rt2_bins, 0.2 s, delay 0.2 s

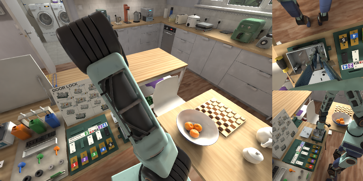R 342 27 84, -1 0 -100, -12 99 0, 8. Base. Camera -4 104 771, 67 -27 -69, -37 -93 0

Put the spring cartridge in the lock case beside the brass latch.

0 129 130 123 128 127 128 254 128 128 128
